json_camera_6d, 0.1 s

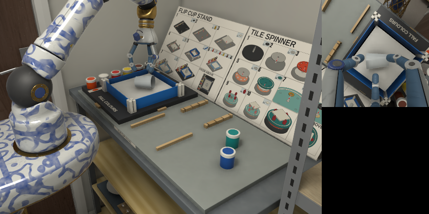R -62 -151 1281, -4 98 20, -66 -18 73, 59, tips 0 -38 147, 33 19 147, -32 19 147. Base. Camera 644, -3 -87 -49
{"arm": {"position": [-0.062, -0.151, 1.281], "rotation": [-0.754, 0.098, -0.650, -0.656, -0.178, 0.734], "gripper": 0.059, "thumb": [0.000, -0.038, 0.147], "index": [0.033, 0.019, 0.147], "middle": [-0.032, 0.019, 0.147]}, "base": [0.000, 0.000, 0.000]}

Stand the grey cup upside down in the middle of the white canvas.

{"arm": {"position": [-0.067, -0.151, 1.283], "rotation": [-0.726, 0.176, -0.665, -0.680, -0.036, 0.733], "gripper": 0.059, "thumb": [0.000, -0.037, 0.147], "index": [0.033, 0.019, 0.147], "middle": [-0.033, 0.019, 0.147]}, "base": [0.000, 0.000, 0.000]}
